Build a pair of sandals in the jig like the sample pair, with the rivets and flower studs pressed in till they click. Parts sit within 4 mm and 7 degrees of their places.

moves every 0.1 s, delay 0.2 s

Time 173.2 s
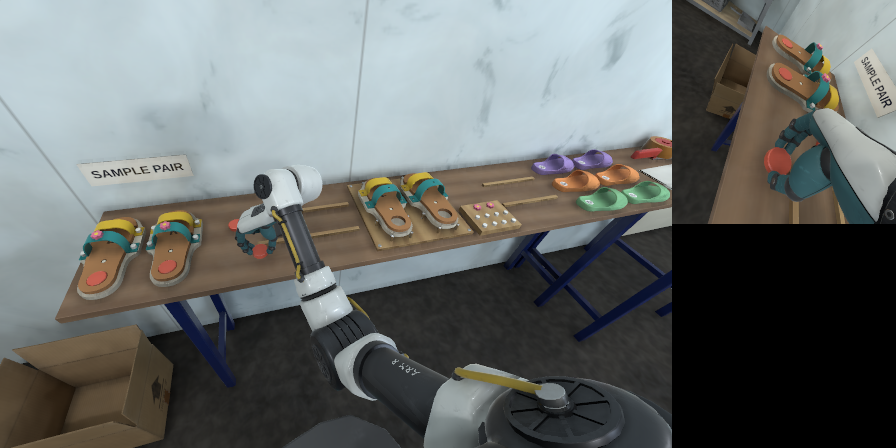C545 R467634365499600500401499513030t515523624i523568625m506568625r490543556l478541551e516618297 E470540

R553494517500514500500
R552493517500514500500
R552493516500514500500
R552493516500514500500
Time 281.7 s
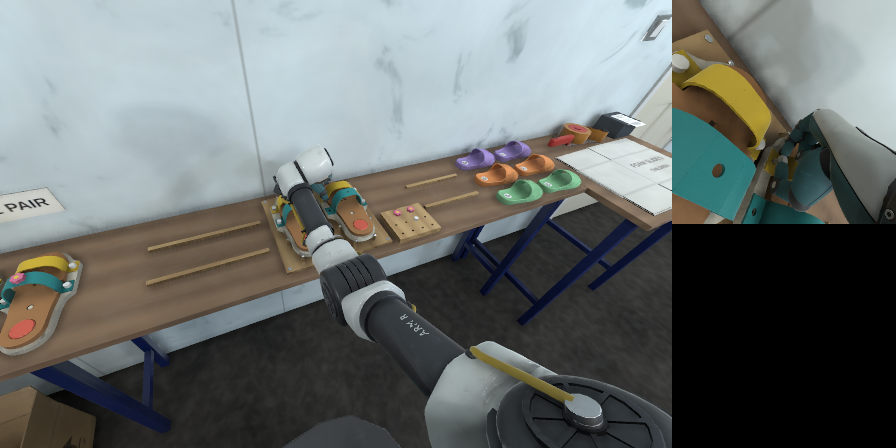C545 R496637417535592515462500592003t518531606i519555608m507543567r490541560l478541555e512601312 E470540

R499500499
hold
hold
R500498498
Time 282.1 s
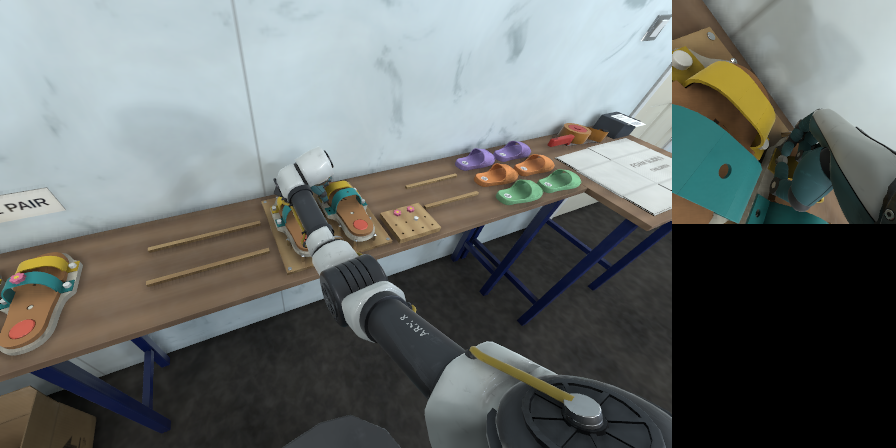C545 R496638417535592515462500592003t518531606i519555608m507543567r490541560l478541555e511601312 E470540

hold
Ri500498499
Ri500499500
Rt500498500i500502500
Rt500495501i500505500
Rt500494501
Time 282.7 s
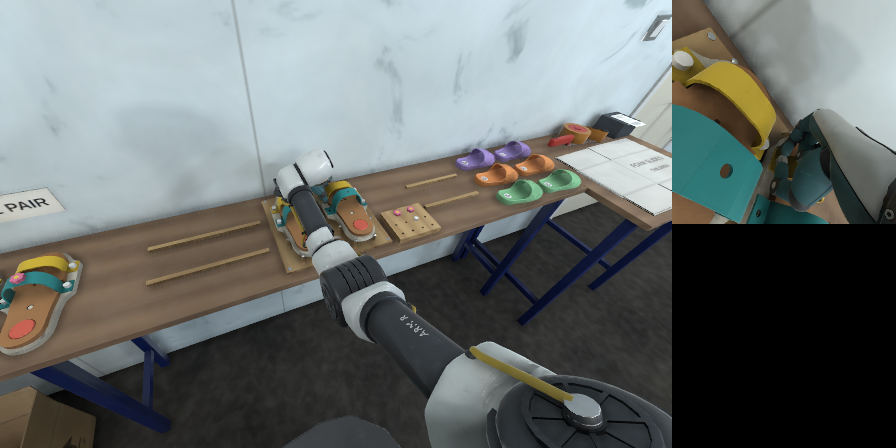C545 R496638417535592515462500592003t518531606i519555608m507543567r490541560l478541555e511601312 E470540

Rt500498500i499508500m500500501r500500501l500500501
Rt500503500m500500504r500499503l501499503
Rm500500505r500499505l501498503
R500496499501500501500m500500505l501499503
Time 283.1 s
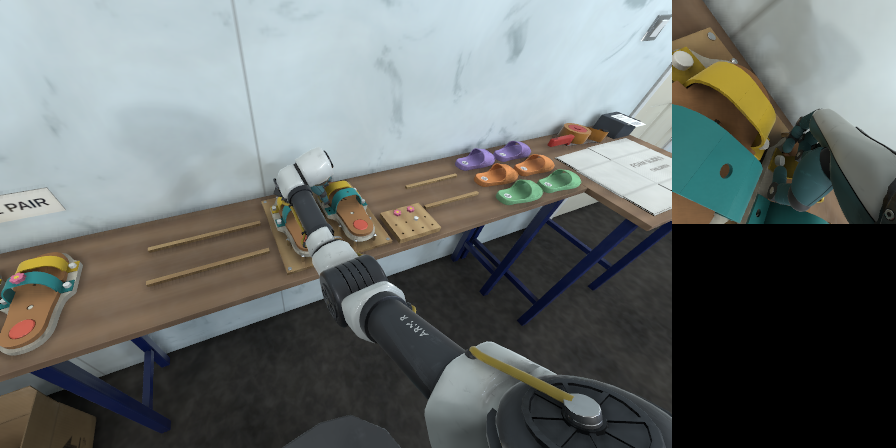C545 R496638417535592515462500592011t518527607i518563608m507543568r490541561l478541556e511601312 E470540

R500494501501500503500l500500502
R500493503501502506500m499500502r500500502l500500502
R500492506502503509500r500500501
R499494506502504509500
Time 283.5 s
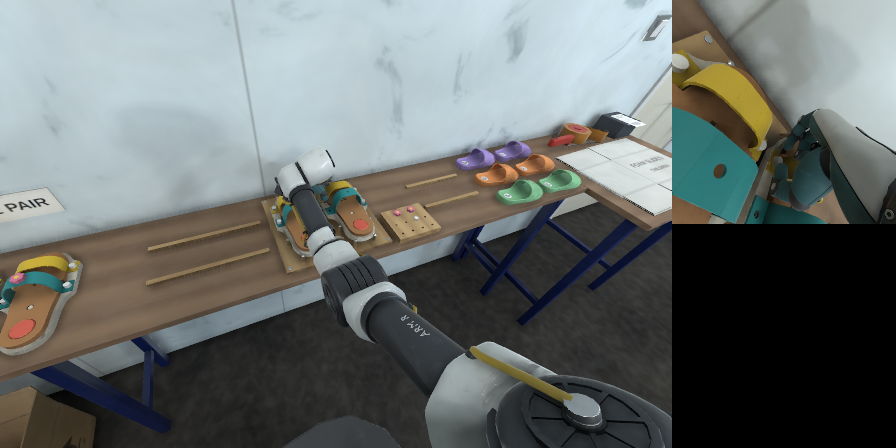C545 R496636418530594515463496593009t518530607i518564608m506543574r490540566l478539559e512601313 E470540

R500498504502503507500
R500501502501501504500
R500504500501500502500
R500504499
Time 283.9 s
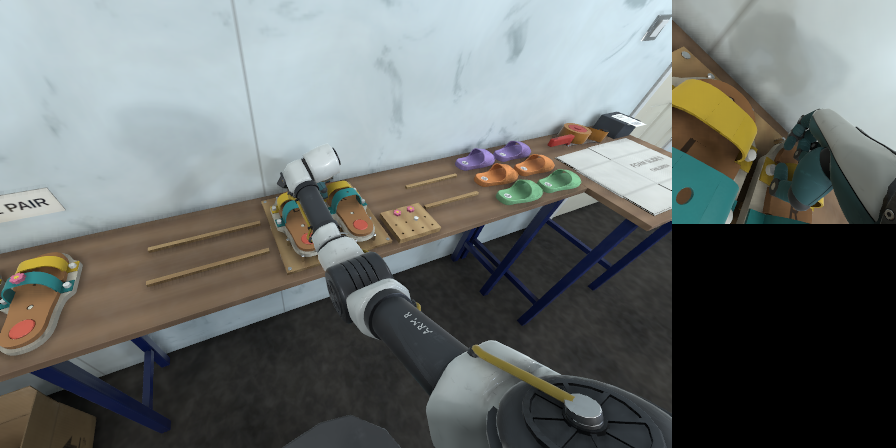C545 R496636420522596516467492594009t518530607i518564608m506543574r490540566l478539560e514600314 E470540

R500506498
R501508499t500499500
R501511500
R501513500t501498502
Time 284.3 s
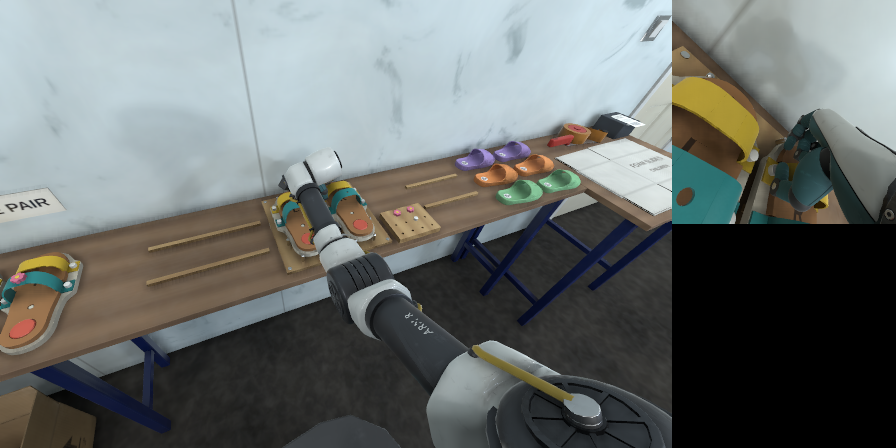C545 R495637421521596517467490594008t517530605i518564608m506543574r490540566l478539560e514601314 E470540

R502515499
R502516499
R502517499t502497504
R502517499
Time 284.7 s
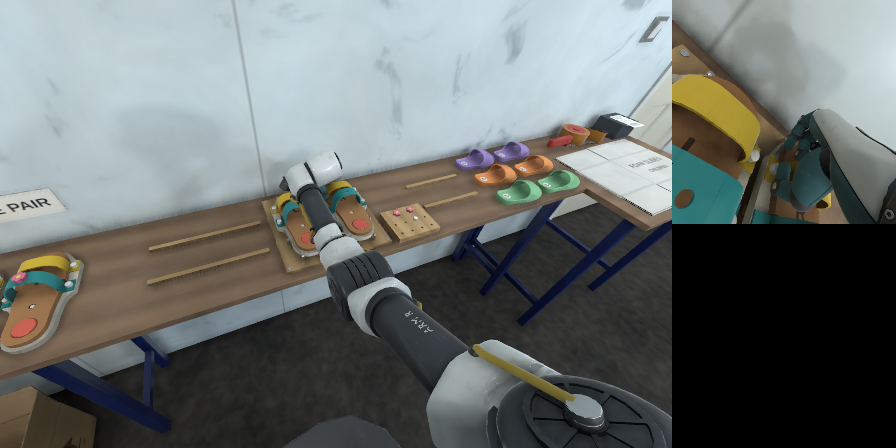C545 R496638423521596518467490594007t516531603i518564608m506543574r490540566l478539560e514600316 E470540

Rt502496506
R501517499
Rt503495507
Rt503494508
R501516499
R500507497t503493508
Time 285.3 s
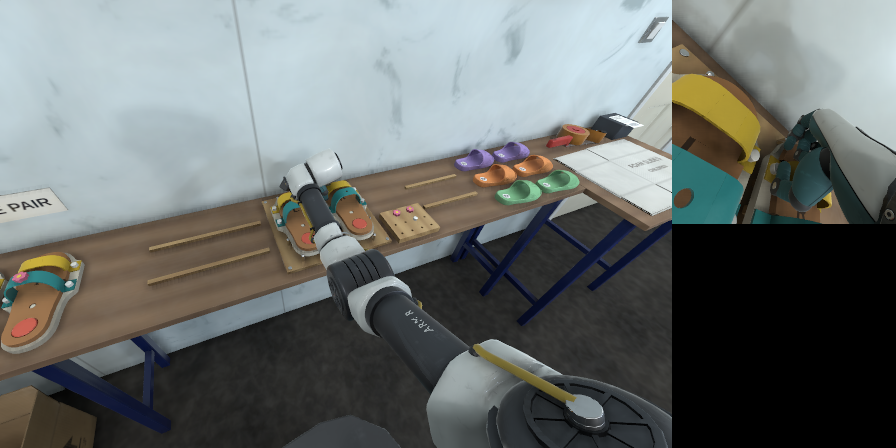C545 R496638423521596518467490594008t517531603i518564608m506543574r490540566l478539560e514600316 E470540

R499497496t503493509
R499492496t503492508
R499489495
R500491495
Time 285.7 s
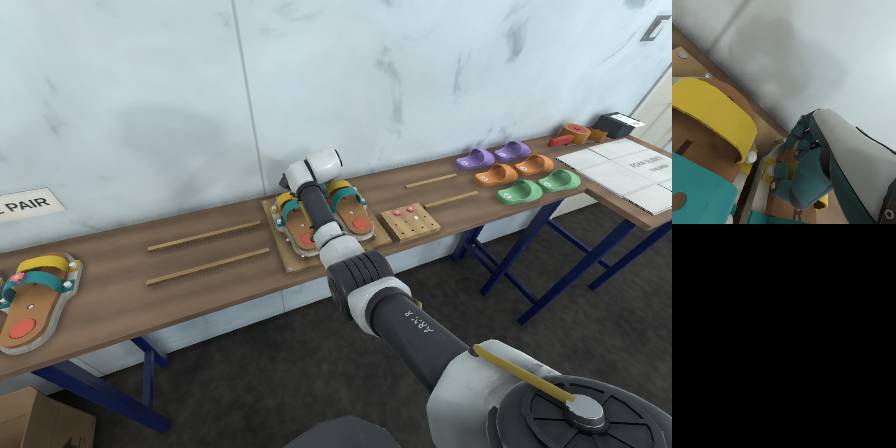C545 R496636421521596517467491594010t519528610i518564608m506543574r490540566l478539560e514600314 E470540

Rt500499499
Rt498504495
Rt498505494
Rt498504496
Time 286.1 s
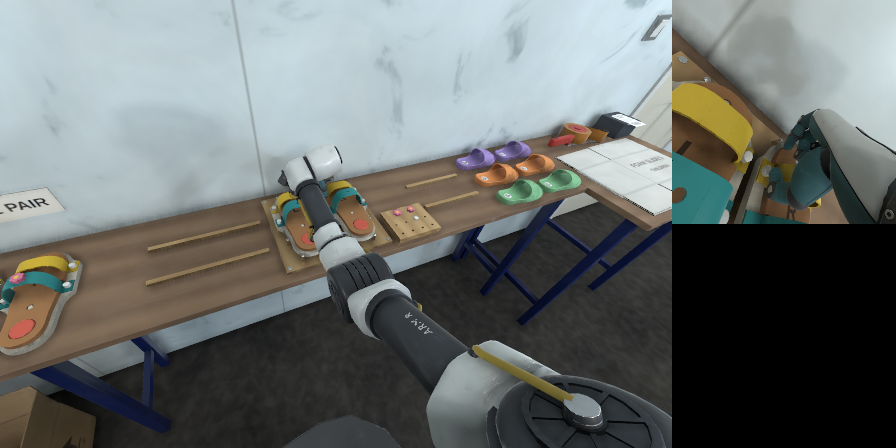C545 R496634420522596517467491594013t519526610i518564608m506543574r490540566l478539560e514601314 E470540

R499492499
R500481499
R502471498t499498500i499503500
R507466496
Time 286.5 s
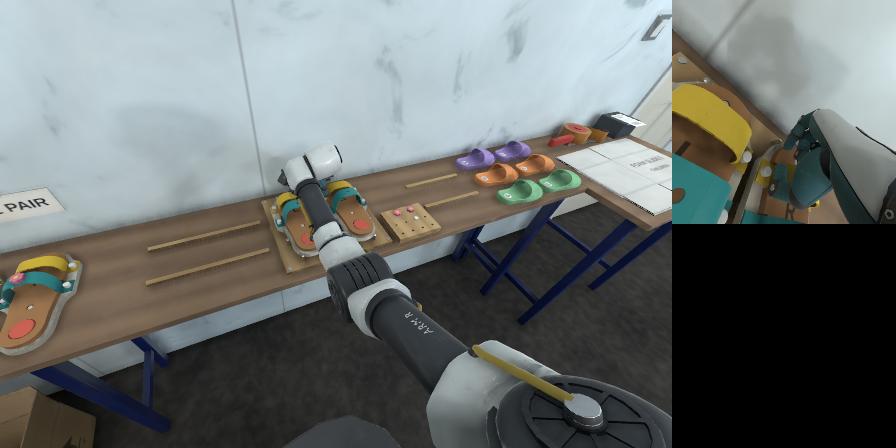C545 R495631420522596517467491594010t518529607i518564608m506543574r490540566l478539560e514600314 E470540

R514470494500496499500
R523479493502489497500
R531492491503484496500
R537500489503482495500
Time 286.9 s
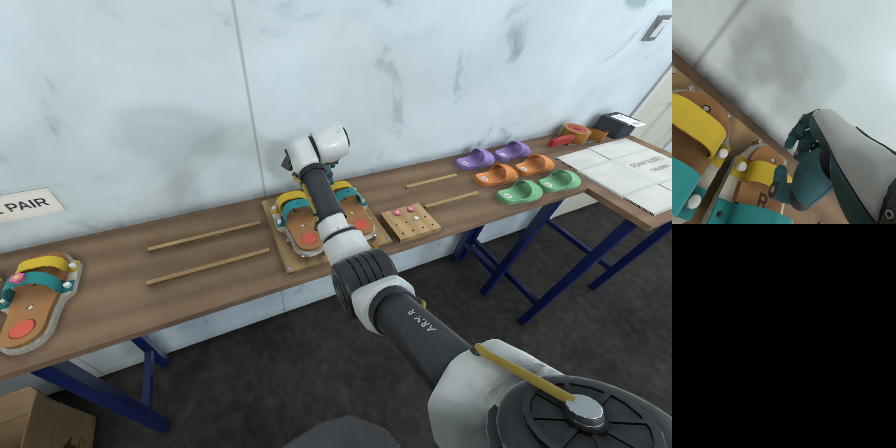C545 R503620419522595521457490590013t517527607i517567608m506543574r490540566l478539560e519601315 E470540

R540504488503482495500
R540506488503482496500
R539505488503483496500
R540505488503483496500
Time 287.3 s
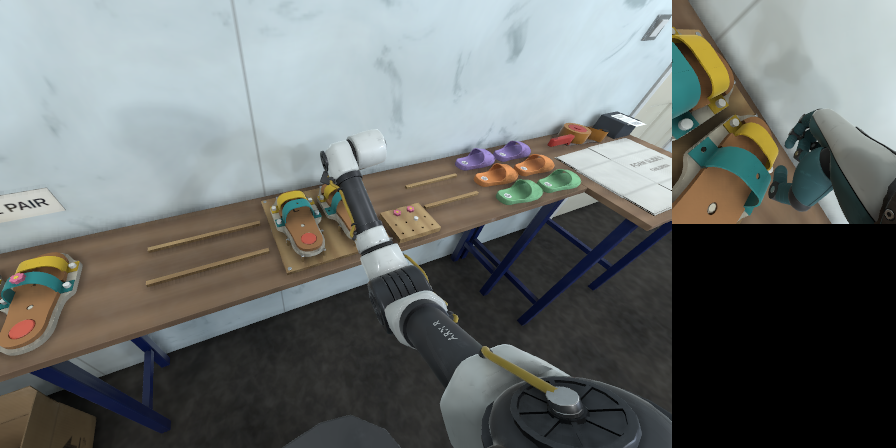C545 R519622415522593531435490575013t517527607i517567608m506543574r490540566l478539560e537609311 E470540

R540506488503482495500
R541506488503482495500
R540505488503482496500
R540505488503482496500
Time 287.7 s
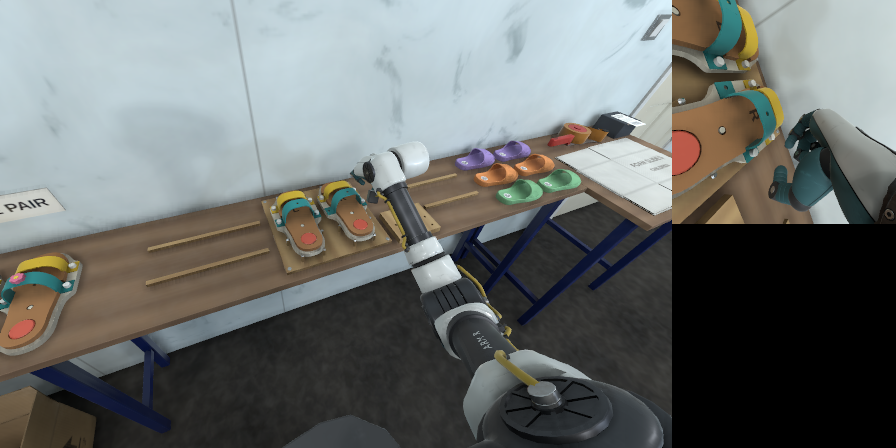C545 R535625410519589541418492556013t517527607i517567608m506543574r490540566l478539560e561609307 E470540

R540506488503482496500
R540506489502483496500
R539506489502483496500
R538506489503482496500
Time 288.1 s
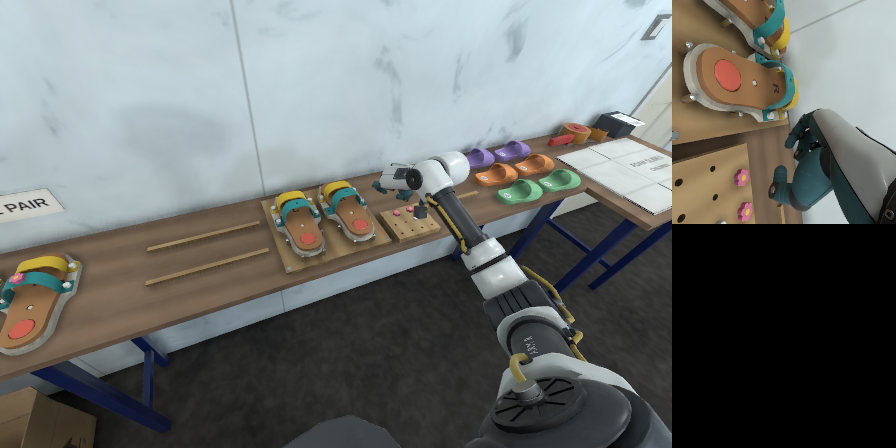C545 R550628407514587548407496536013t517527607i517567608m506543574r490540566l478539560e584599301 E470540

R533510490503484497500
R524515492502489498500
R514519494501494499500
R506519497
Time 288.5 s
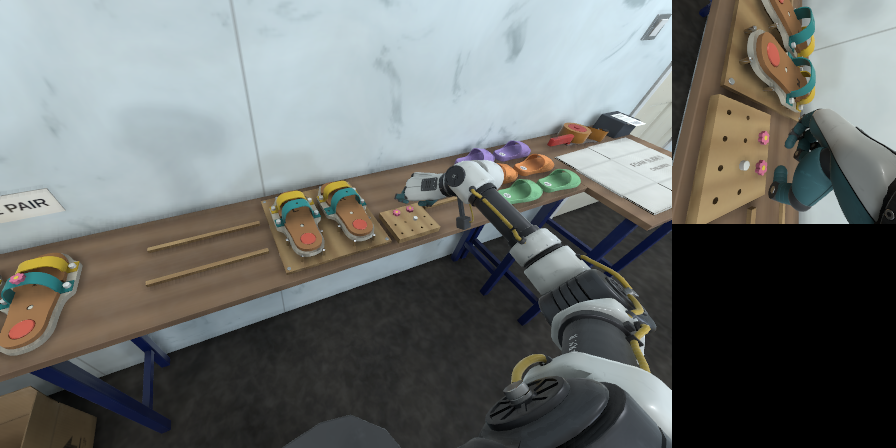C545 R563633404508584554401499515014t517527607i517567608m506543574r490540566l478539560e595589298 E470540

R501515498
R499506498
R500499498500500499500
hold
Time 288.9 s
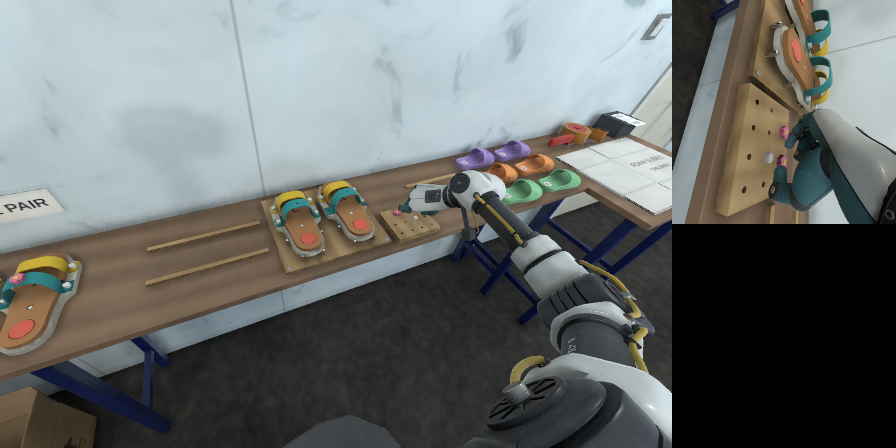C545 R565639403507584554401499513014t517527607i517567608m506543574r490540566l478539560e594591297 E470540

hold
R499504498
R498510497
R498511496
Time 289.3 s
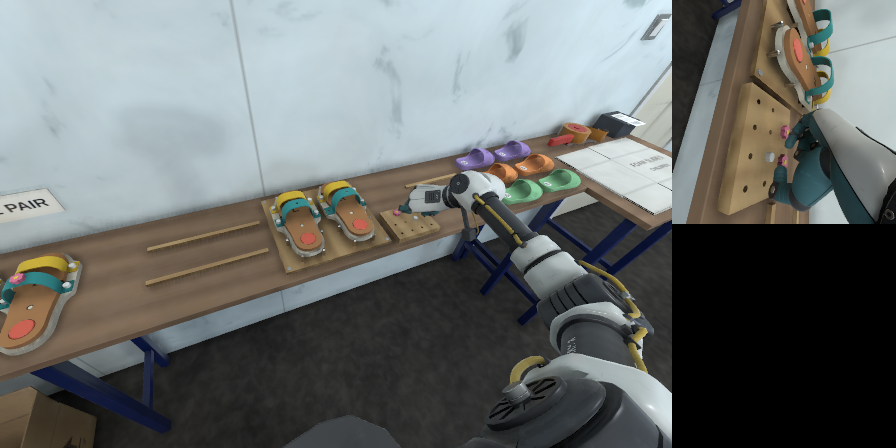C545 R565640403507584554401500513014t517527607i517567608m506543574r490540566l478539560e594591297 E470540

R499509497
R500505498500499500500
hold
Rt501500500
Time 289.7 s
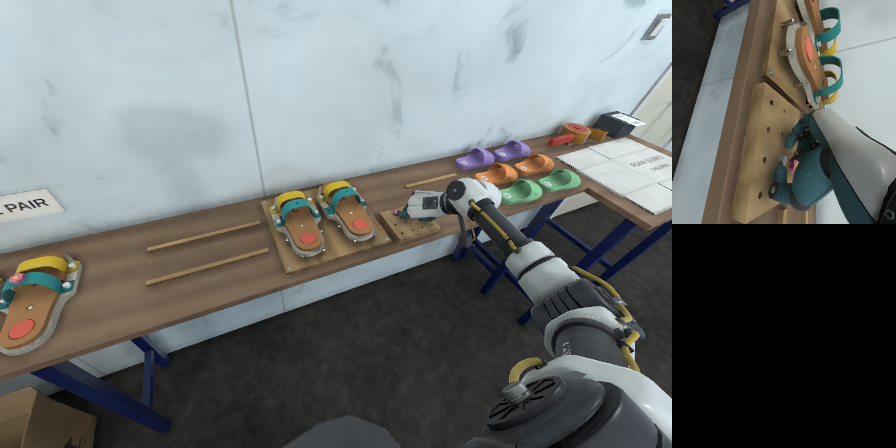C545 R565644403507584554401500512013t517527607i517567607m506543574r490540566l478539560e593594297 E470540

Rt501505500i501495501
Ri501495500
hold
Ri500495500
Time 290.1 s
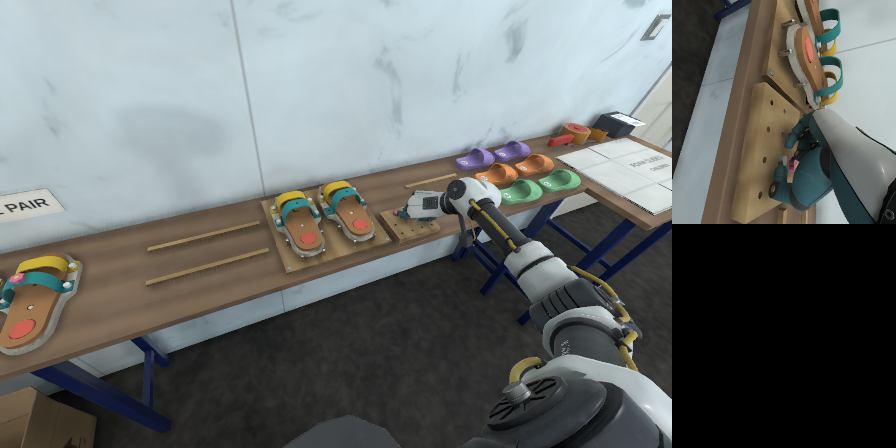C545 R565644403506584554401500512009t517530607i518565608m506543574r490540566l478539560e593594297 E470540

Rt500496500i500495500
Rt500496500
Ri501495500
hold
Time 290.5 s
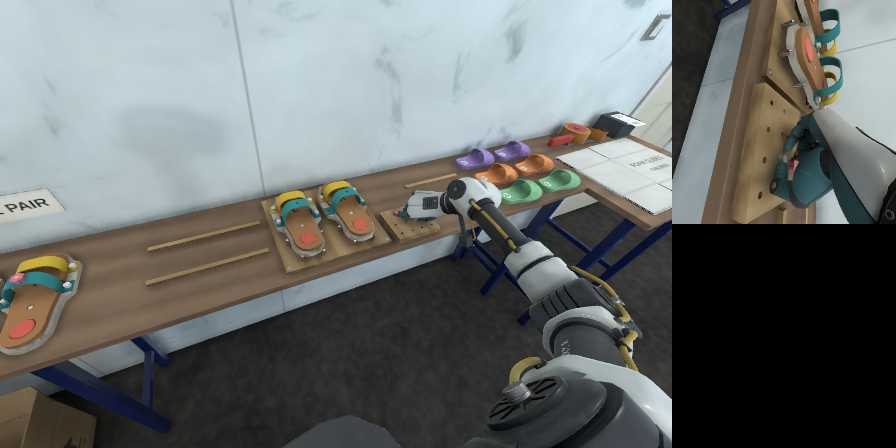C545 R565644403506584554401500512008t517529606i518561607m506543574r490540566l478539560e593594297 E470540

Ri500496500
Ri500496501
Ri500496501
Ri500496501
Ri501495500
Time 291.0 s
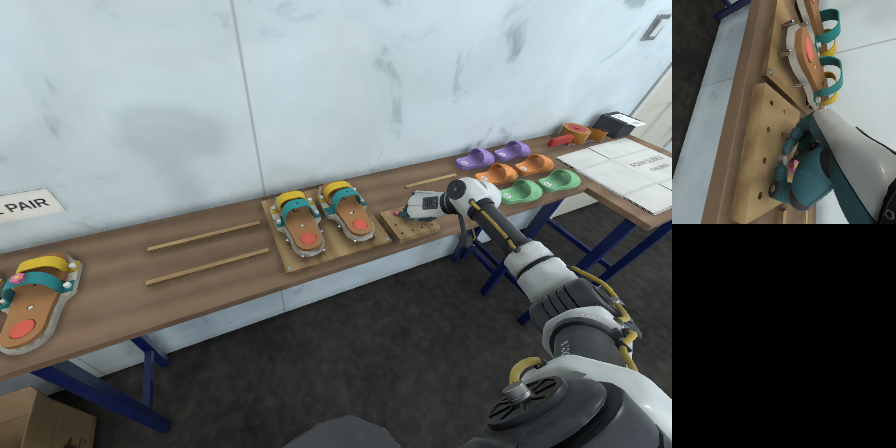C545 R565644403506584554401500512007t517528606i519556608m506543574r490540566l478539560e593594297 E470540

Ri501495500
Rt500503499i500498499
Rt500505499i500498499m500500497r500500497l501500497
hold
Ri500497499r500500497
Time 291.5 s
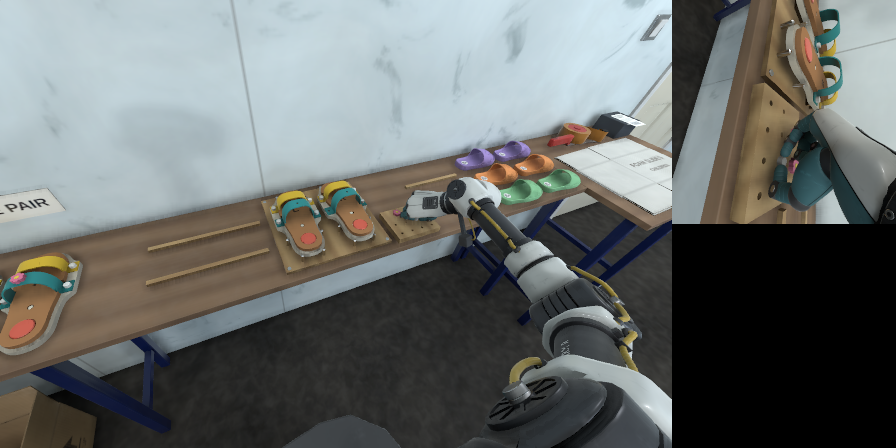C545 R565644403506584554401500512004t517529606i519553607m506543574r490540566l479539560e593594297 E470540

Rm500500497r500500497l500500497
Rm500500497r500500497
hold
Rm500500497r500501497l501501498
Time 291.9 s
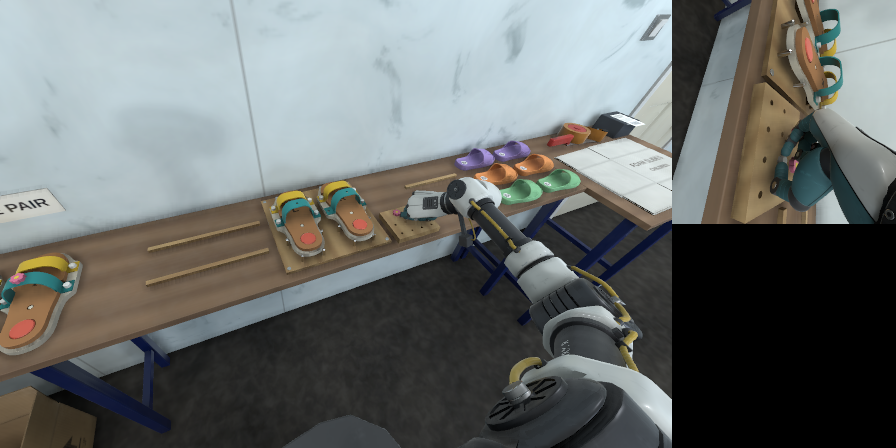C545 R565644403507584554401500512003t517531607i519554607m506543569r490540561l479539555e593594297 E470540

hold
hold
R499496499m500501498r500501499l500501499
R499492499
R499488499i501496498r499501499
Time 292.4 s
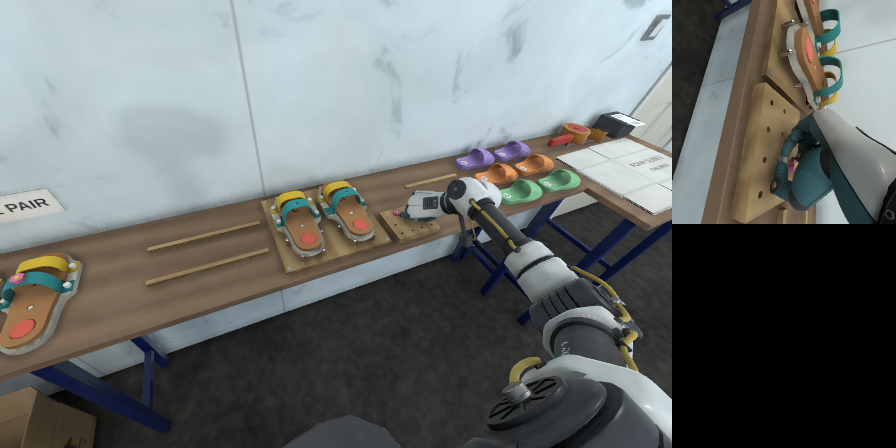C545 R565644403507584554401500512003t517531607i519554608m506543566r490541559l479540553e593594297 E470540

R500485498t500500499i501497498m500500501r499501500
R500478498r500500501l500499501
R497472498500501500500m500500502r500500502
R487471499500506500500m500500502l500499502
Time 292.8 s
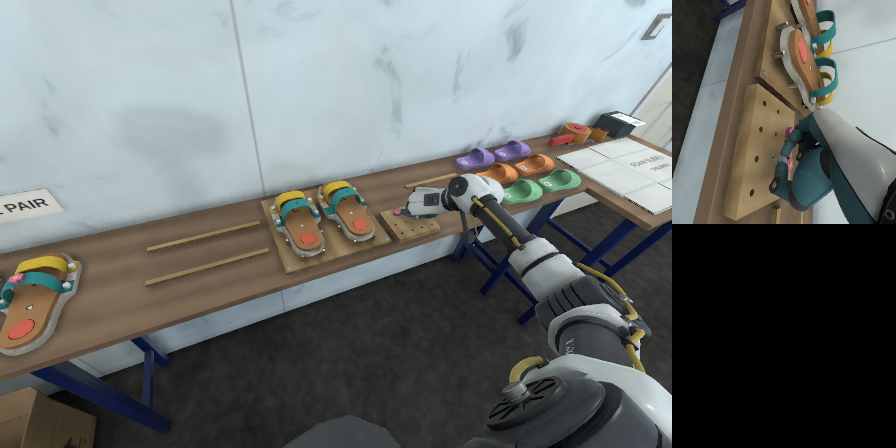C545 R565638402507584554401500512003t518531606i519554608m506544566r490542558l479541553e595590297 E470540

R476475499500511500500
R464481499500515500500
R457485499500518500500
R453487500500520501500
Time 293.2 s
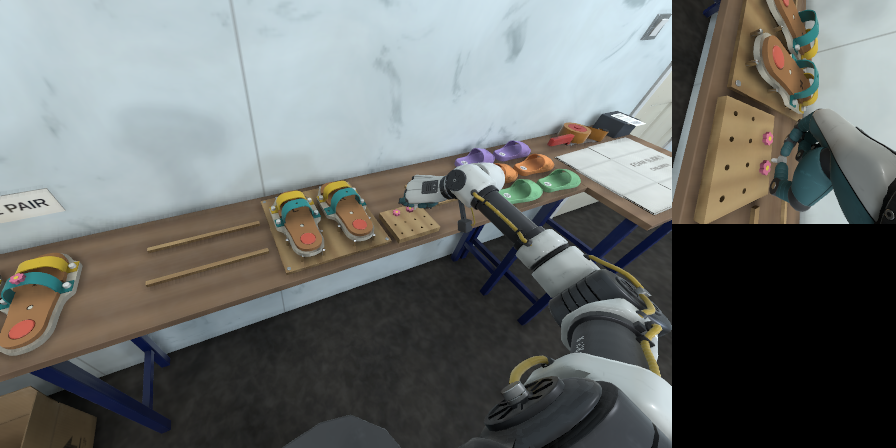C545 R558629403512584553403500522003t518530606i519554608m506544567r490541560l478540554e595591297 E470540

R454487501501520500500
R455487500501520500500
R455487500501520499500
R455487500501520499500
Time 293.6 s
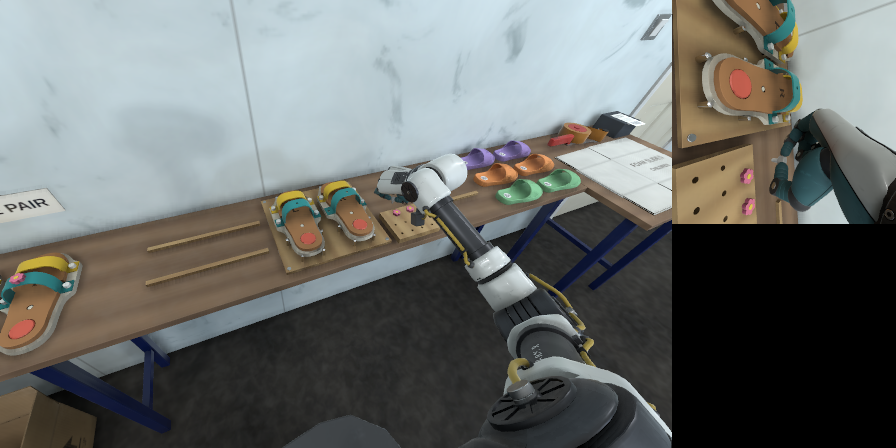C545 R538624403527584546414499551003t518530606i519554608m506544567r490542560l478540555e572610300 E470540

R455488500500520499500
R456488500500520499500t500502499i500496498
R456489500500520499500
R458491500500520499500m500500499l501500499
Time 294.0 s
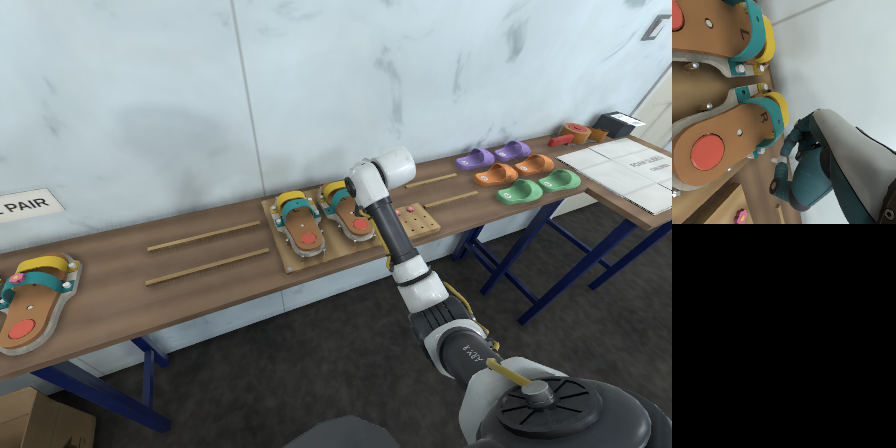C545 R520620403539585537432499574003t518530606i519554608m506544567r490542560l478540555e538617304 E470540

R461496500501519499500
R470504500501514499500r500500499
R480514499501508499500t500501500
R490523499500504500500m500500501r500500501l500500501
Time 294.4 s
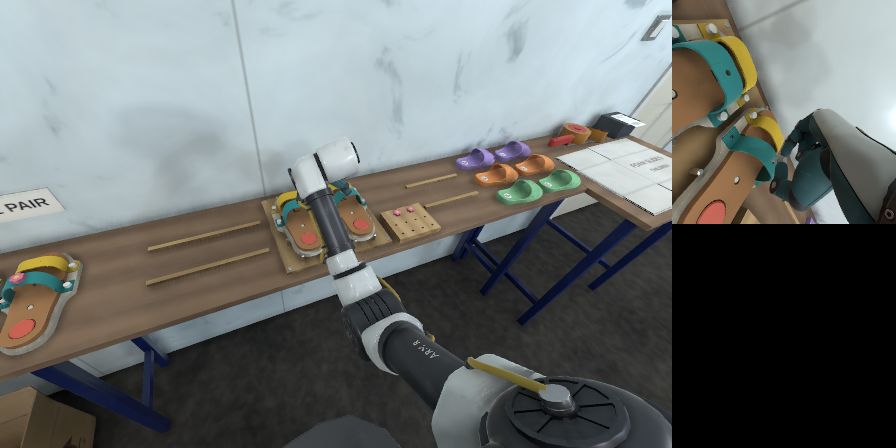C545 R506618403547584526451500587003t518531606i519554608m506544567r490541560l479540554e515612303 E470540

R496530499500501500500t499501499r500500501
R499529499
R499523499
R499513498
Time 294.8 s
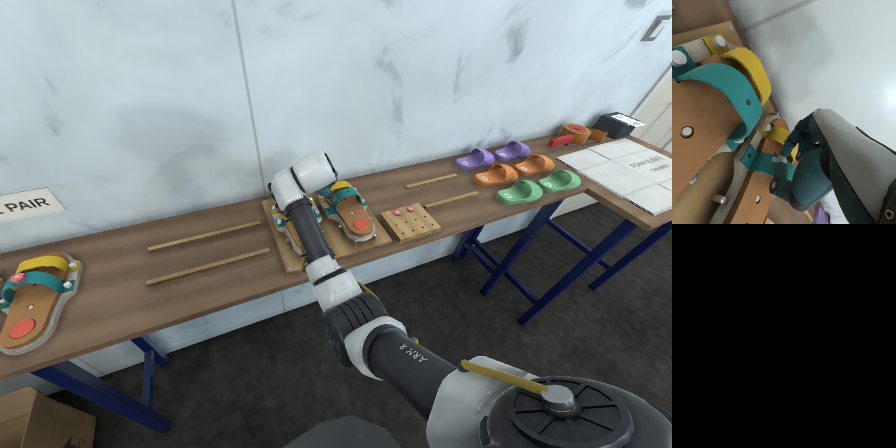C545 R502629403548584524456500590003t518531607i519554608m506544567r490541560l478540555e514615300 E470540

hold
hold
R500498499
hold
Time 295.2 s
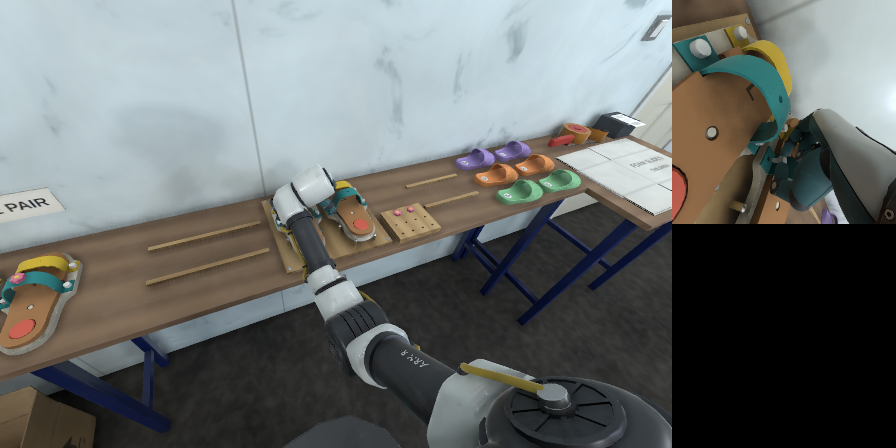C545 R502634403548584524456500590003t517531606i519554608m506544567r490541560l478540555e514616299 E470540

hold
R500501500
R500503501
R500503501
R500501500
R500501499
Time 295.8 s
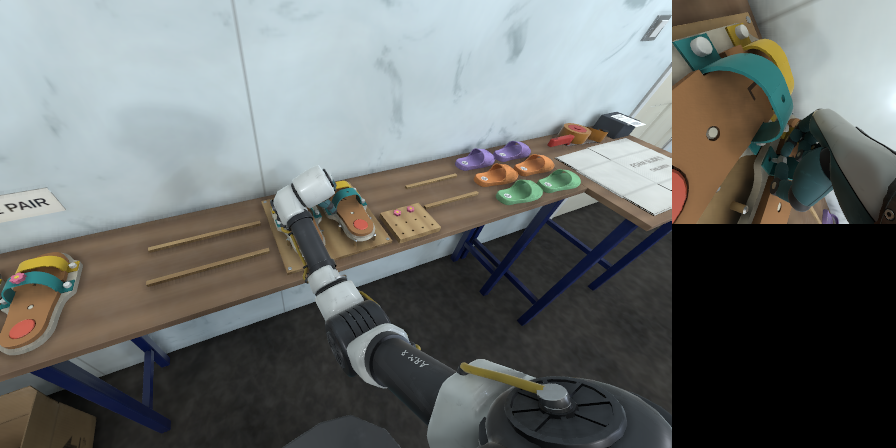C545 R502635404548584524456500590003t517531606i519554608m506544567r490541560l478540555e515616299 E470540

R500502499
R500502499
R500502499
hold
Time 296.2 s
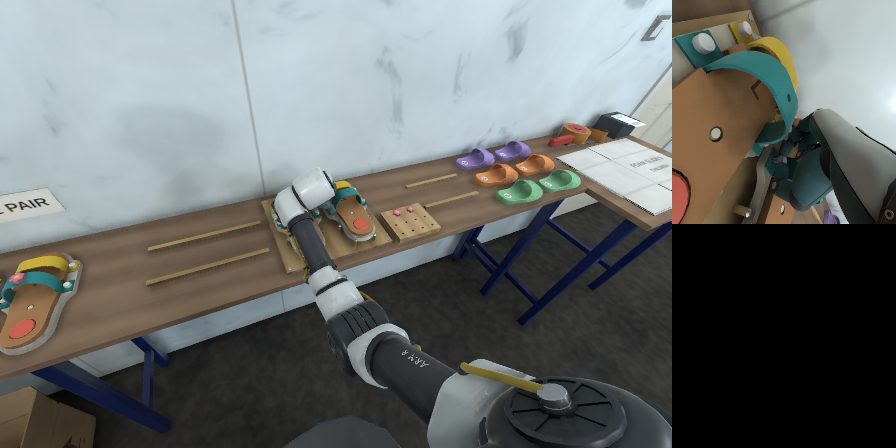C545 R502637404548584524456500590003t517531606i519554608m506544567r490541560l478540555e515616299 E470540

hold
hold
Rt500501500i501498499
Rt499500500i500499500
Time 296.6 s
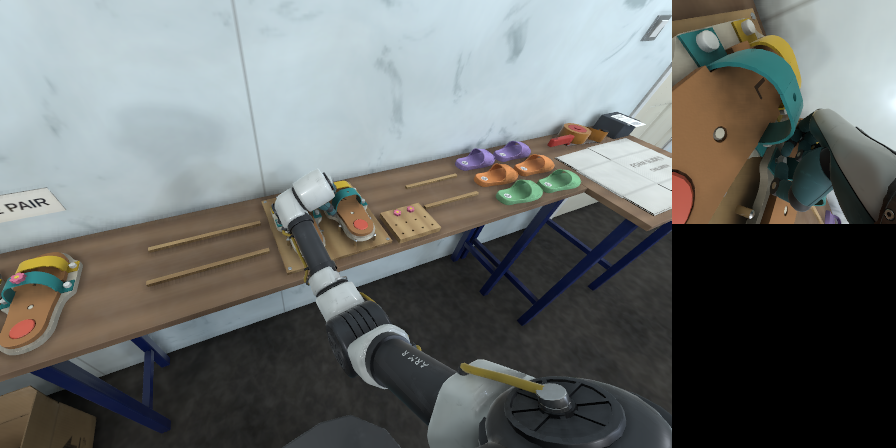C545 R502637404548584524456500590003t517531606i519554608m506544567r490541560l478540555e515616299 E470540

Rt500498500i500502500
Rt500495502i499505500
Rt500495500i499511500m500500502r500500501l500500501
Rt501500500i499509500r500500502l500499502
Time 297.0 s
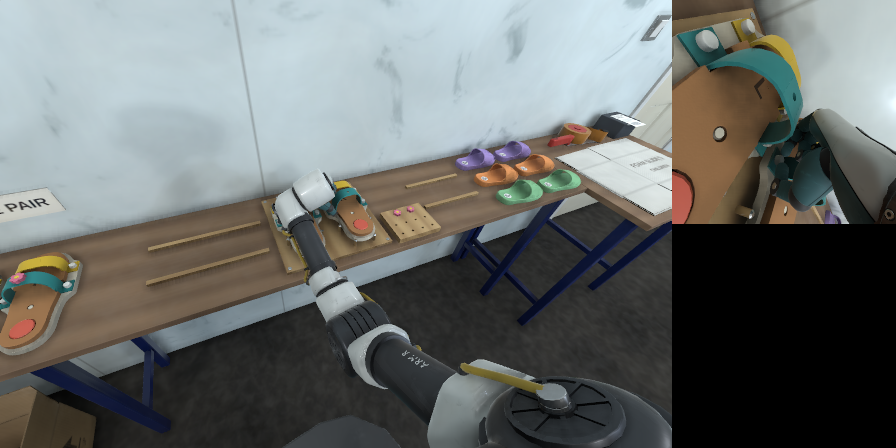C545 R502637404548584524456500590006t517529607i519556608m506544568r490541560l478540555e515616299 E470540

Rm500500502l501499503
Rm500499505r500500502
R499496499501500501500r500500502
R499493501502501502500m500500504r500500502l500500502
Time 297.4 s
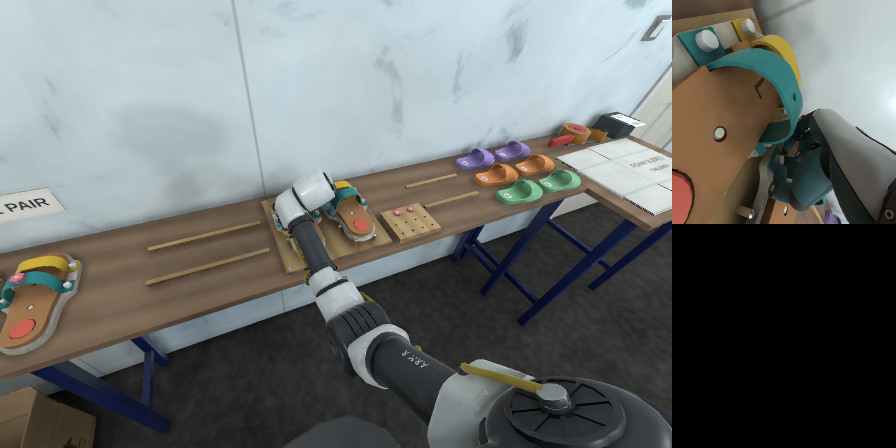C545 R502637404548584524456500590010t518528607i518565608m506543572r490541563l479539558e515616299 E470540

R500492503504501505500r500500502
R500492506506501508500
R500495506507501509500r500499501
R499497504506501507500r500499501
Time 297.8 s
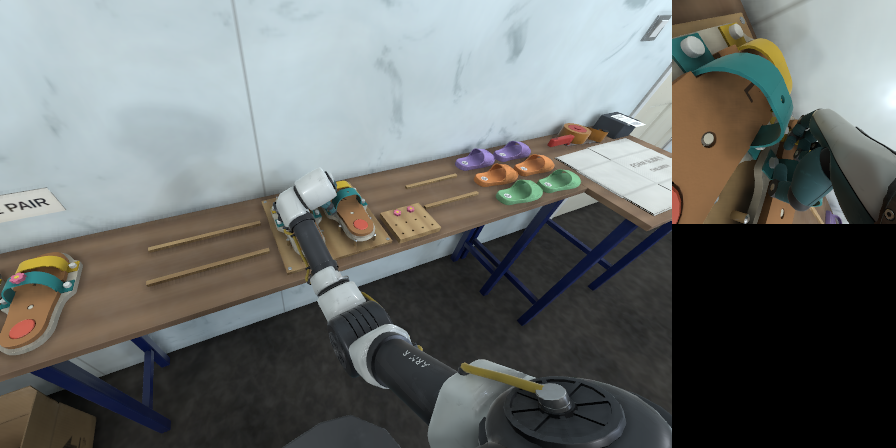C545 R502635406543586528457492590010t518529607i518565608m506544574r490541565l479539559e517617299 E470540

R499501502503501504500
R500503501
R501505500
R501506499
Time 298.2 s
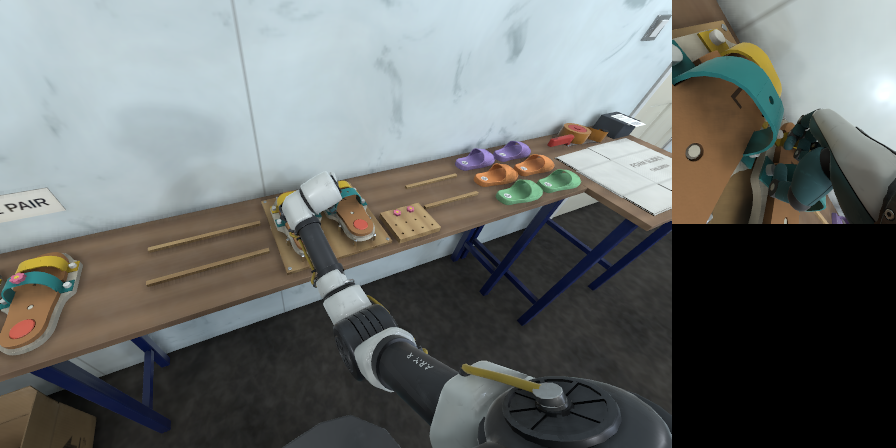C545 R501636408537587532459484590010t517529606i518565608m506544574r490540566l479539559e518618299 E470540

R502508500
R502510500t501499501
R502512501
R502514501t502498503
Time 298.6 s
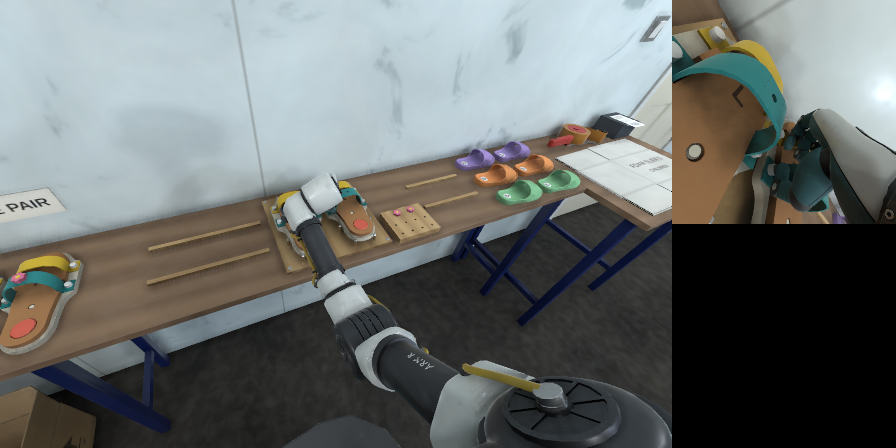C545 R502637409537587532459484590008t516531604i518565608m506544574r490540566l479539559e518618300 E470540

R503514501
R503515500t504497505
R503516501t504496506
Rt505495507
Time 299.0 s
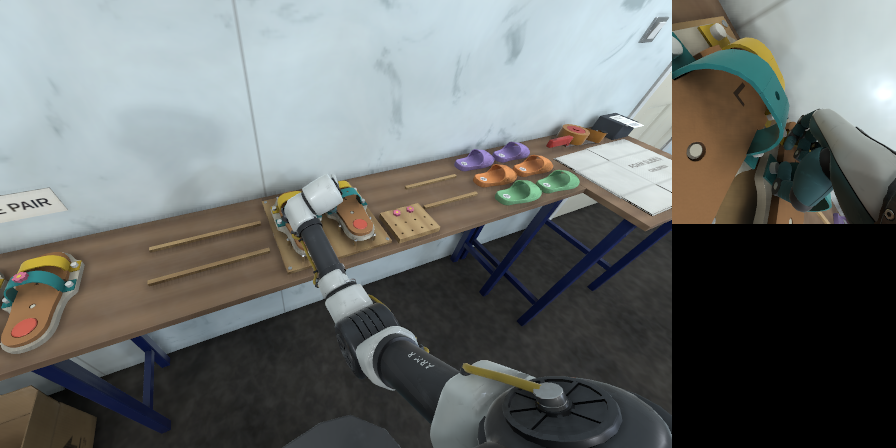C545 R502638410537587533459484590007t515532603i518565608m506544574r490540566l479539559e519618301 E470540

Rt505494508
R502516500t506493508
Rt506492508
hold
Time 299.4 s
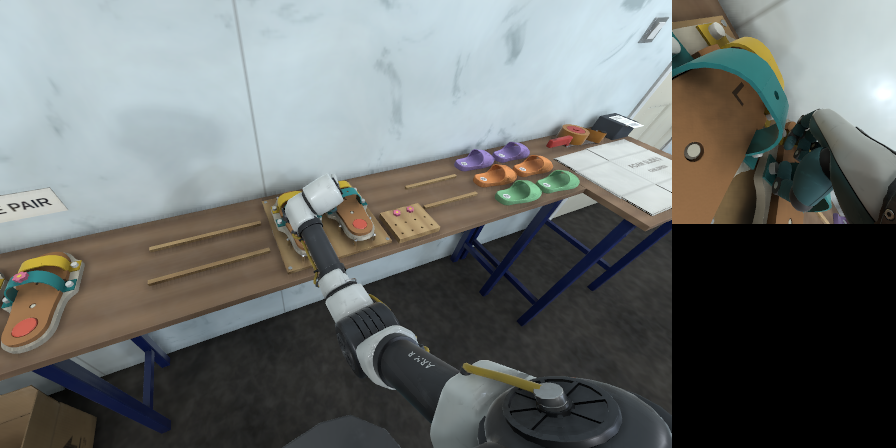C545 R502637410537587533459483590006t516533604i518565608m506544574r490540566l479539559e519617301 E470540

Rt507490509
R501512498
R499503496t508489509
R498496495
R498492495t507488506
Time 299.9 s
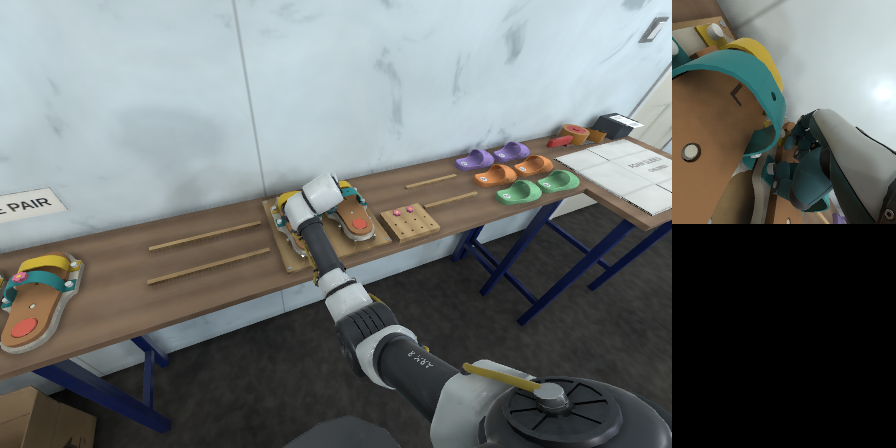C545 R502636409537587532459484590008t518531608i518565608m506544574r490540566l479539559e518617300 E470540

R499492495
R499494496t502494501
Rt499498499
Rt498501498
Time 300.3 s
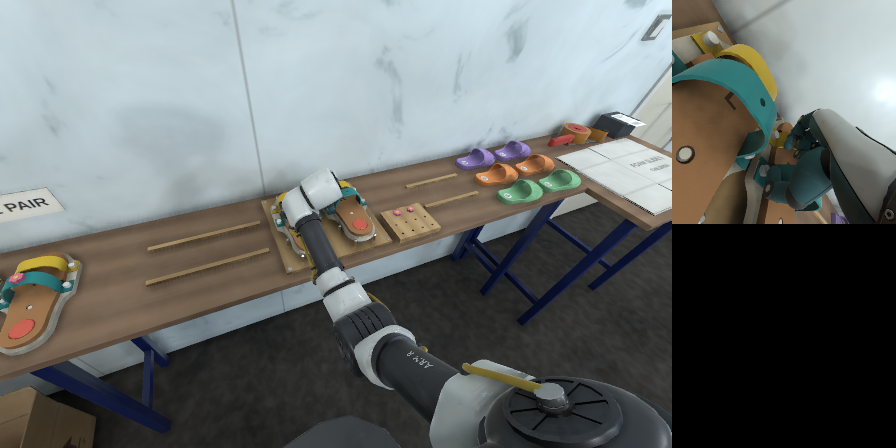C545 R501634408537587532459485590018t523521612i518565608m506544574r490540566l479539559e518617299 E470540

Rt496506496
R500497499t496507496
R500487499
R500476499t498503498
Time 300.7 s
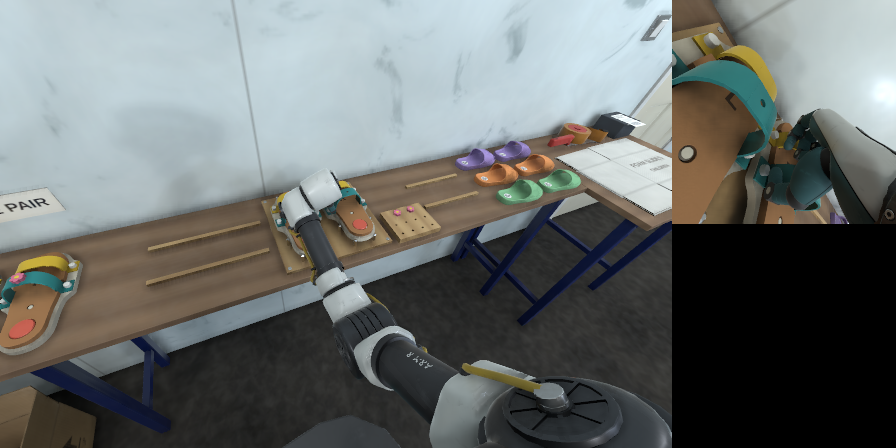C545 R501633407537587532459485590012t519527608i518565608m506544574r490540566l479539559e518617299 E470540

R504465499
R509463499t499496499i499505499
R520471501498500503500i499505500
R531483502495500506500t499496500i499504500
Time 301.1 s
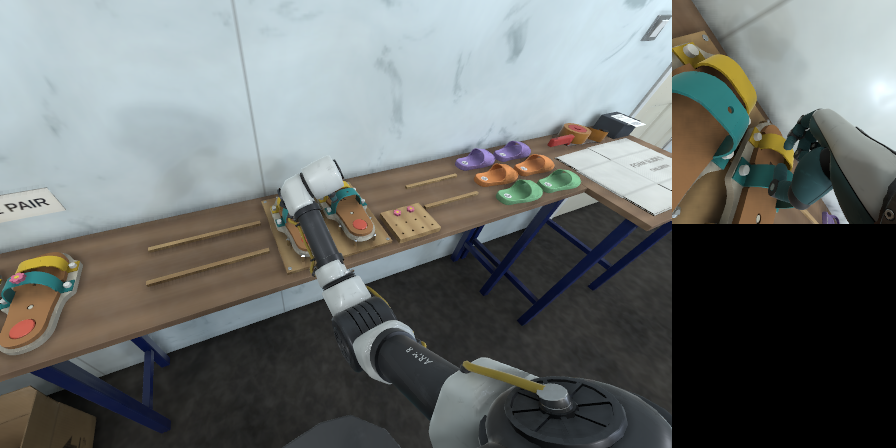C545 R503622408537587532459484590011t518528607i518566608m506544574r490540566l479539559e518615302 E470540

R544497503492500508500
R551508504491500509500
R553513504492500510500
R554514504492500510500
